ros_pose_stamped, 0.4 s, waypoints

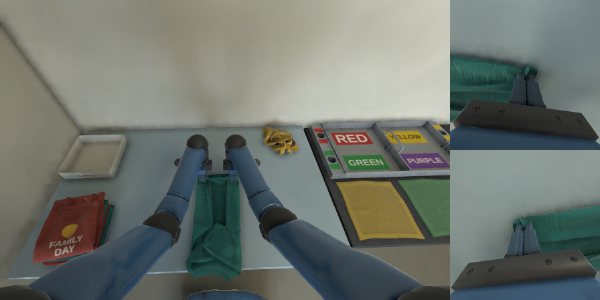R 604 -38 37, 1 0 -100, -100 1 -1, 6. L 602 98 37, 0 -1 -100, 100 -1 0, 7. Base. Head 0 50. Camera 106 0 819, 64 0 -76, 0 -100 0
right_pose: {position: {x: 0.6036, y: -0.0381, z: 0.0371}, orientation: {x: -0.705, y: 0.709, z: -0.001, w: 0.003}}
right_gripper: {position: 0.0058}
left_pose: {position: {x: 0.6024, y: 0.0981, z: 0.0373}, orientation: {x: 0.711, y: 0.703, z: -0.002, w: 0.002}}
left_gripper: {position: 0.0069}
base: {forward: 0.0000, left: 0.0000, turn_left: 0.000}
head: {pan: 0.000, tilt: 0.871}

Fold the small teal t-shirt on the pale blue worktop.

right_pose: {position: {x: 0.6006, y: -0.0390, z: 0.0418}, orientation: {x: -0.705, y: 0.709, z: -0.007, w: 0.009}}
right_gripper: {position: 0.0000}
left_pose: {position: {x: 0.5994, y: 0.0980, z: 0.0409}, orientation: {x: 0.711, y: 0.703, z: 0.007, w: 0.005}}
left_gripper: {position: 0.0065}
head: {pan: 0.000, tilt: 0.873}
